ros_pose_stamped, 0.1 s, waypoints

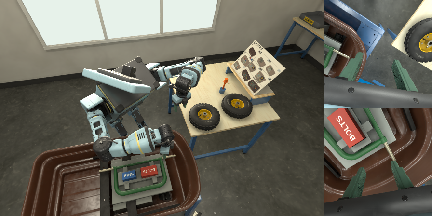R 546 -106 262, -1 1 -100, -65 76 1, 52. L 430 144 356, 1 0 -100, 21 98 0, 60. Base. Camera 865 -443 1227, -46 44 -77, 70 72 0
right_pose: {position: {x: 0.5463, y: -0.1059, z: 0.2622}, orientation: {x: 0.347, y: -0.938, z: -0.006, w: 0.006}}
right_gripper: {position: 0.0519}
left_pose: {position: {x: 0.4299, y: 0.1442, z: 0.3558}, orientation: {x: 0.108, y: 0.994, z: -0.001, w: 0.004}}
left_gripper: {position: 0.0602}
base: {forward: 0.0000, left: 0.0000, turn_left: 0.000}

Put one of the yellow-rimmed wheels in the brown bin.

right_pose: {position: {x: 0.5466, y: -0.1057, z: 0.2626}, orientation: {x: 0.349, y: -0.937, z: -0.004, w: 0.003}}
left_pose: {position: {x: 0.4299, y: 0.1444, z: 0.3557}, orientation: {x: 0.111, y: 0.994, z: -0.001, w: 0.003}}
base: {forward: 0.0041, left: 0.0070, turn_left: 0.124}
